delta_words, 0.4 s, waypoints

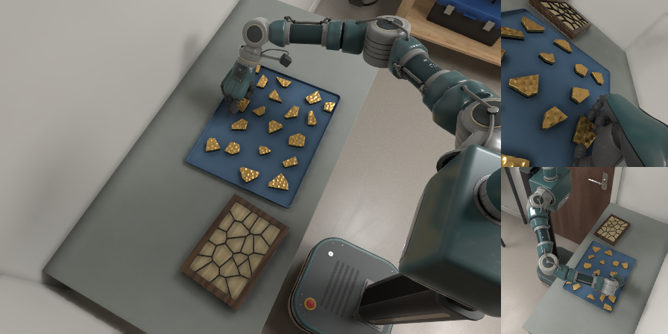R -23 894 618, 0 100 0, -56 0 -83, 25, tips 16 19 106, 16 75 108, 7 44 74, -9 40 66, -21 39 60. Base. Camera 1759, 0 91 42, 100 0 0

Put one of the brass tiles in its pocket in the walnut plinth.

R right 0 cw 1 close 17t501515496i502485494m500500497r500500497l501500497 B500500500
